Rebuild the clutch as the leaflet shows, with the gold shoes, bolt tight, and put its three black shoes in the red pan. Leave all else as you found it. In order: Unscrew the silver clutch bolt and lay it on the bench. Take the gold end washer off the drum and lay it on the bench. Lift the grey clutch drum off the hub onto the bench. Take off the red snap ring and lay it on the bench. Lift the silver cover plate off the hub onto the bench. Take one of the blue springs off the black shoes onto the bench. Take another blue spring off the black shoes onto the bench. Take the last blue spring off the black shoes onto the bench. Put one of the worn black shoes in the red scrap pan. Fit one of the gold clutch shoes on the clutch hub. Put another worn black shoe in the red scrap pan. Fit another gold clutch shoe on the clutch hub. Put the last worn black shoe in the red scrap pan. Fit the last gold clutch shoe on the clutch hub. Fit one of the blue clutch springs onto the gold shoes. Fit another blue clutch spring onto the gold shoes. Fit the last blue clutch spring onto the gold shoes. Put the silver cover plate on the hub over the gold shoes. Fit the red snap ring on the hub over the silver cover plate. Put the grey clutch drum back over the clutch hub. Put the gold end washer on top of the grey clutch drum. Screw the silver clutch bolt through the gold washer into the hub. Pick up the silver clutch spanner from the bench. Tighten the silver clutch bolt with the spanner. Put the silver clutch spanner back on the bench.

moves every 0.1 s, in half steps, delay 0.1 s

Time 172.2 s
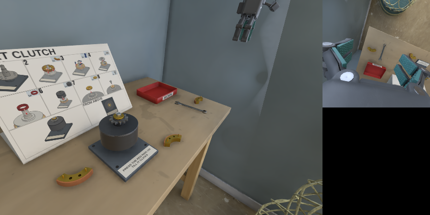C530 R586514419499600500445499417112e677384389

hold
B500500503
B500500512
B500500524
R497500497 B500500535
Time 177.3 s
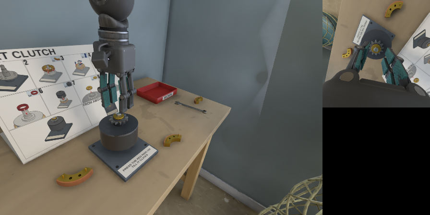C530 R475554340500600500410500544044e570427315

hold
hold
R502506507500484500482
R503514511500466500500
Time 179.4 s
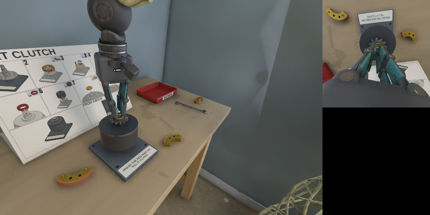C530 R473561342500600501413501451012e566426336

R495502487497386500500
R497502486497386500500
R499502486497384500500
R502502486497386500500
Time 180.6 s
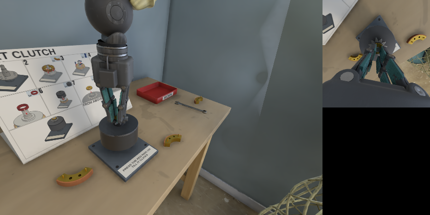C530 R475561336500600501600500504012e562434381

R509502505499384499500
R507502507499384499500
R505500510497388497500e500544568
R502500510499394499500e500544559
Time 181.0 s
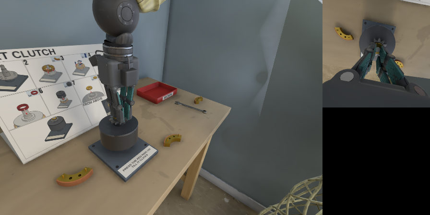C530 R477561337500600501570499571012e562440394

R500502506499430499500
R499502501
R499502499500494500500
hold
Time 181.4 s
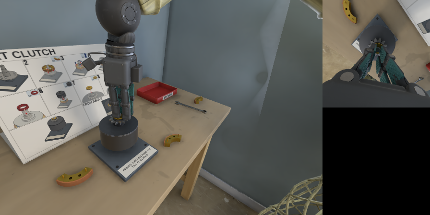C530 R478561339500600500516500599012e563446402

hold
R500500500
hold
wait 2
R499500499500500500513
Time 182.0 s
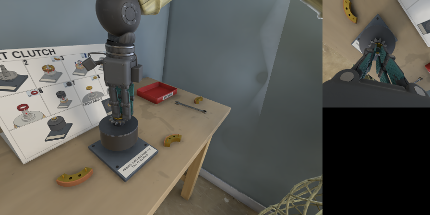C530 R478561339500600500515500599012e563446402

hold
hold
hold
R501498499500502500500
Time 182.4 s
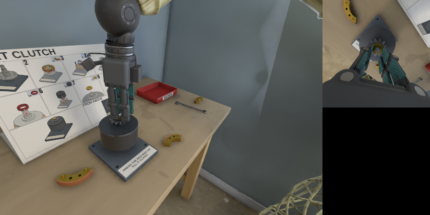C530 R478561339500600500515500599025e563446402

R501500496500532500500
R498500490500572500500
R497500486500598500500
R492498488501610501500e499466448
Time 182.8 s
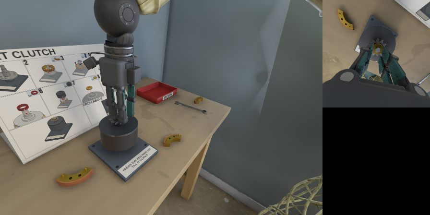C530 R478561338500600500540500592025e562444399

R491498492501614501500
R488500495501616501500
R488500495501618501500
R489498498501620501500
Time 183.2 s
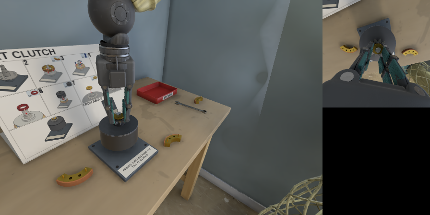C530 R475561336500600500598500520025e562436386

R489498500499618501500
R487498505499618501500
R489498509501618501500
R492500509503620500500e504484430
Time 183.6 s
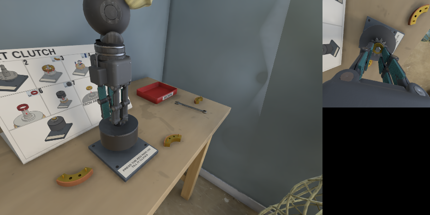C530 R473561336500600499584500445025e563430371

R496500507500620500500
R498500511500618500500
R499498513501618501500
R502498513501618501500
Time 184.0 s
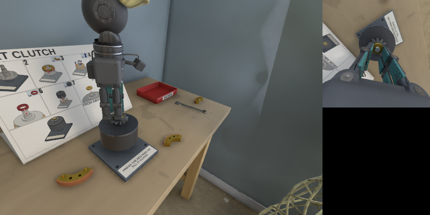C530 R472561339500600500498500400025e563427356

R506498511501618501500
R509500511500620500500
R509500508500606500500
R507500504500576500500
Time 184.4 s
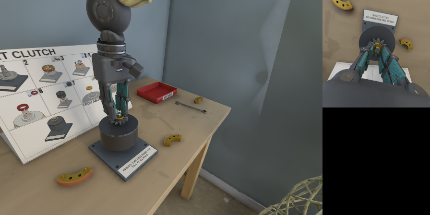C530 R473561342500600500422500438025e565426340

R504500501501546499484
R501500501501520499500
hold
R499500499
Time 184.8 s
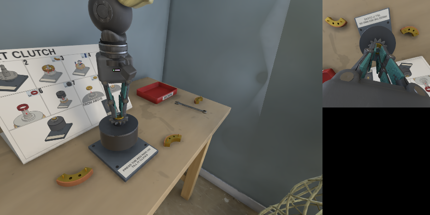C530 R474561342501600500407501464012e566427332

R497500497500482500500
R494500495500440500500
R491500492499402501500
R491500489499388501500
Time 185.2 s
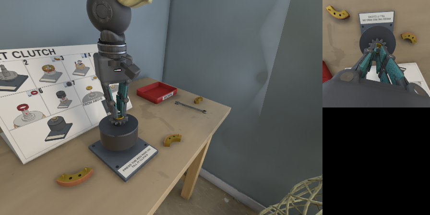C530 R473561342501600501421501439012e566426335

R492500488499386499500
R494500486499386499500
R497500486497386500500
R499500486497386500500
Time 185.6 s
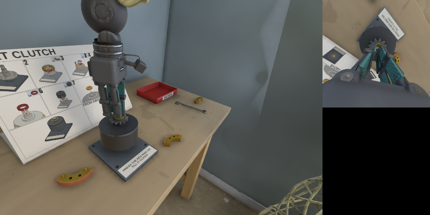C530 R472561339501600501492501400012e564427349

R502500486497386500500e495512582
R505500486497388500500
R507500487496388499500
R509500490496388499500
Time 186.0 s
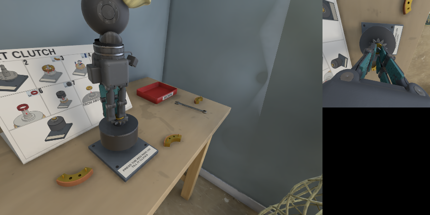C530 R473561337500600502569501428012e563429364

R510500493496388499500
R511500494499386499500
R511500497499386499500
R511498500497388497500
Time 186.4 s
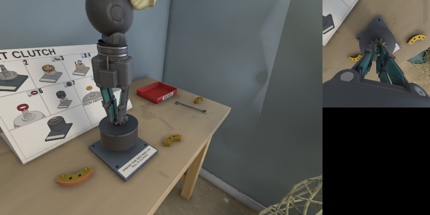C530 R475561336500600502600500504012e562433379

R511498502497388497500e500538576
R510498504499388499500e500540574
R509498505499386499500e499540567
R507498507497386497500
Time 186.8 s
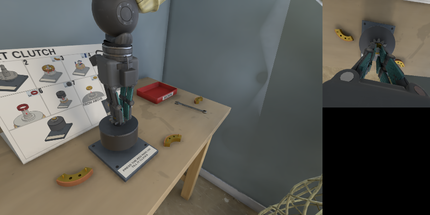C530 R477561337500600501565499576012e562440393

R505498507497406497500
R503500503499448499500
hold
hold
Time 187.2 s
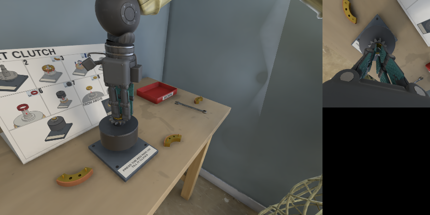C530 R478561339500600500516500599012e562446402

R501500496500500500513
hold
hold
hold
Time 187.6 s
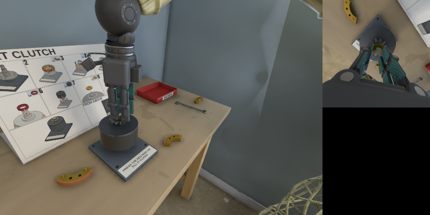C530 R478561338500600501515499599025e562446402

R500498500500504500500
R500500497499540501500
R497500492499584501500
R495498487500608500500e499468450
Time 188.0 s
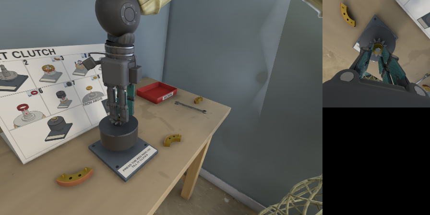C530 R478561338500600500535500594025e562445401

R492496488500612500500e499468445
R491500492500614500500e500468441
R487498496501618501500e500468435
R487498496501618501500
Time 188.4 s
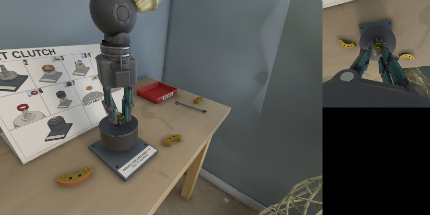C530 R476561336500600500594500535025e562438389

R489498498500618500500
R490498502500620500500
R489498506501620501500
R490500507501618501500
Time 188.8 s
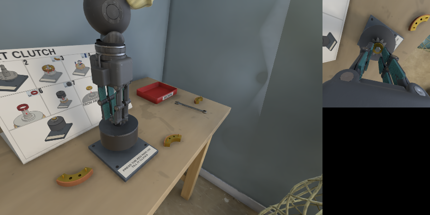C530 R474561336500600500591500459025e563432375

R492500509500618500500
R495500512500620500500e504486433
R496500513501620501500e506488432
R500498511501618501500
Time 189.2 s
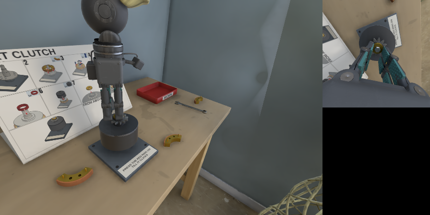C530 R472561338500600500525500403025e563428359

R505498510500618500500
R507498510500618500500
R509500511501618499500
R509500508501600499500
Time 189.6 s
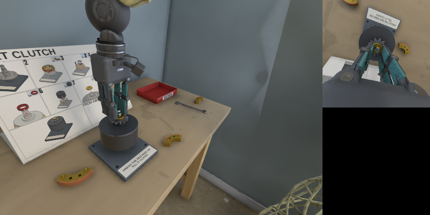C530 R473561341500600500432500427025e565426344

R507500504501568501484
R504500501501536501500
R501498501500514500500
hold
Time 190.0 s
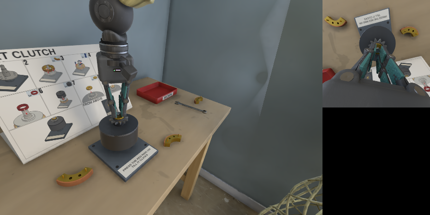C530 R474561342500600500407500464012e566426333

hold
R496498499500470500500
R491498495500424500500
R490498493500396500500
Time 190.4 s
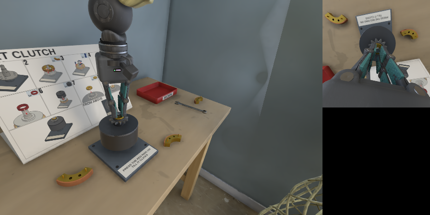C530 R474561342500600500410500457012e566426334

R490498491500388500500
R492498488497386500500
R495498487497386500500
R497498486497386500500
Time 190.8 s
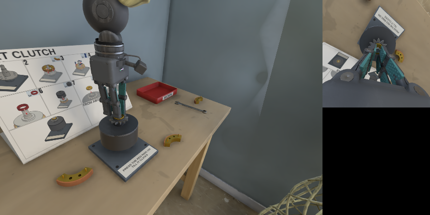C530 R472561340500600501478501403012e564426348

R499498486497386500500
R502498486497386500500e494514584
R504498487497386500500
R507498490497386497500
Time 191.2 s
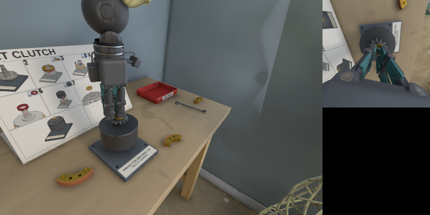C530 R473561337500600501558501418012e563428362

R508498491497386497500
R510498493497386500500
R511498494497386500500
R511498497497386497500
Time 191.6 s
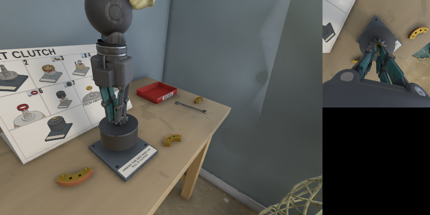C530 R474561336500600501598500478012e563432377

R511498500497386497500
R511498502499388499500e500538574
R510498504499386499500
R507498507499386499500
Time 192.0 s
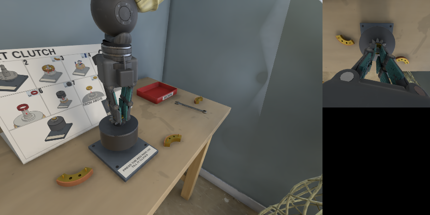C530 R477561337500600501575499566012e562439391

R506498508499388499500
R505498507499416499500
R503498503499462499500
hold
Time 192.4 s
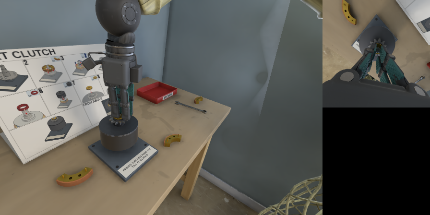C530 R478561339500600500516500599012e563446402

hold
R501498499500500500513
hold
hold
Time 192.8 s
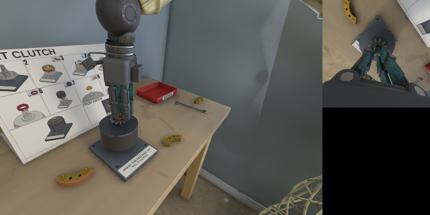C530 R478561339500600500515500599015e563446402

hold
R500500497500510500500
R498500493500550500500
R497500489500588500500e497476465
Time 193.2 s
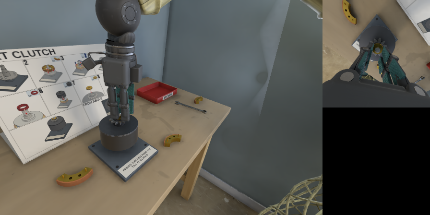C530 R478561339500600500518500598025e563446402

R495498487500608500500e498470455
R494498489500612500500e501466446
R490498493501614501500e500466441
R488498495501618501500
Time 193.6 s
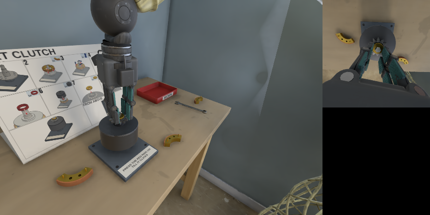C530 R477561336500600500586500552025e562440392

R487498496500620500500
R487500499500618500500
R489500503501618501500
R490498505501618501500
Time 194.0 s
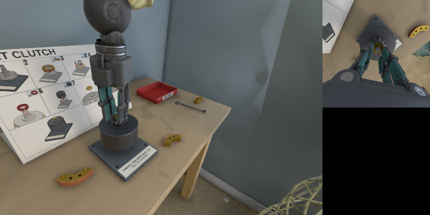C530 R474561336501600500594499466025e562433378

R492498506501620501500
R493498510501620501500
R495500512501620501500e506486435
R498500511500618500500e506490435
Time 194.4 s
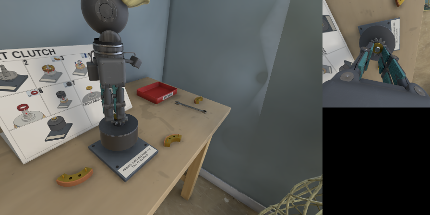C530 R472561338500600500531500405025e563428362

R501500514500618500500e507490430
R503498511501618501500e508492426
R507498510501618501500
R510498509501618501500
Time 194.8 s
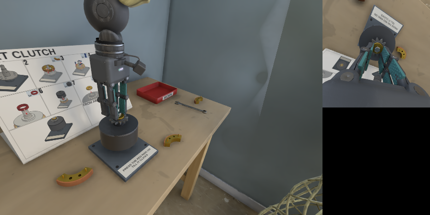C530 R472561341500600500446500416025e565426348

R507498507500594500500
R506500503500562500484
R503500503501532499500
hold
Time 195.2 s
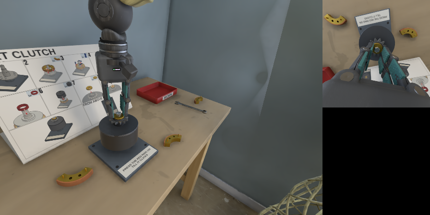C530 R474561342500600500407500463022e566426335

hold
R499500499500496500500
R496500496500460500500
R493500493500416500500
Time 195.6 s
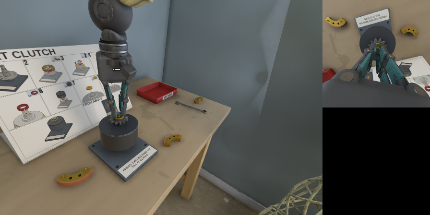C530 R474561342500600500407500464012e566426334

R491500492500392500500
R491500489499388499500
R494500486497386500500
R497500486497386500500
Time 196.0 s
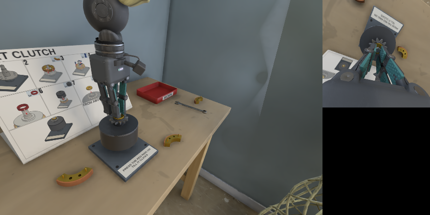C530 R472561340501600501462501407012e565426346

R499500486497388500500
R502500486497388500500
R504500487497388500500
R505500488499388499500e493520578
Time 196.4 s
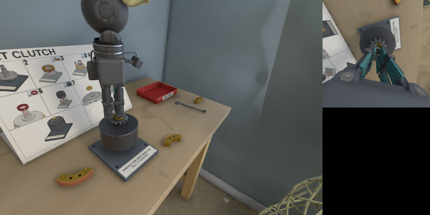C530 R472561338500600501544501410012e563428360

R507500490499390499500
R510498493497390497500
R511498494497388497500
R511498497497388500500
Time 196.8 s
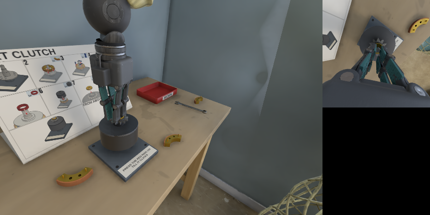C530 R474561336500600501596500472012e562432375

R511498500497388500500
R511498502499388499500
R510498504499388499500e499538569
R509498505499388499500e499542567
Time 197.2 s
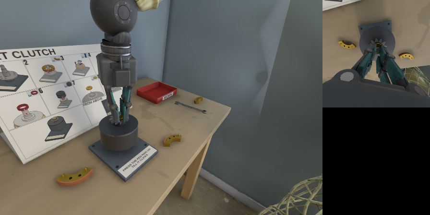C530 R476561336499600501590500544012e563437389

R506498508499390499500e500540559
R505498510500392497500e499540554
R503498506500426497500
R501498501499470499500
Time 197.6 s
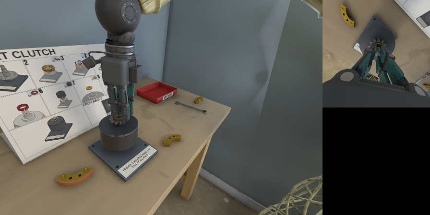C530 R478561339500600501522499598012e563445402

hold
hold
R501500499500500500513
hold
